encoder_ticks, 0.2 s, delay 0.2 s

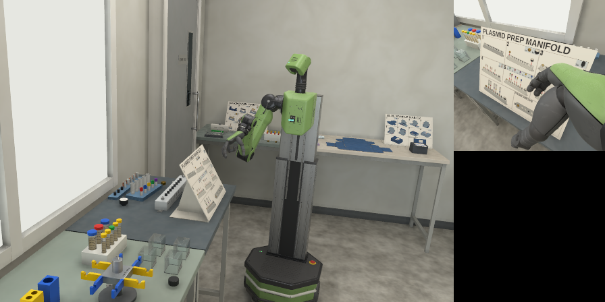R joints 17 17 135 -112 80, 503 -242 245, 48 33 -81, 42 -90 -12, 80, tips 15 -1 124, 24 94 125, 6 95 125, -10 40 66. Torso joints 786. Base. Camera 2477 378 803, -92 -31 -25, -33 94 6
2244,2246,3586,774,2960,80,15,-1,124,24,94,125,6,95,125,-10,40,66,786,0,0,2048

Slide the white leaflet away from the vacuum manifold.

2003,2329,3677,854,3237,80,15,-1,124,24,94,125,6,95,125,-10,40,66,786,0,0,2048
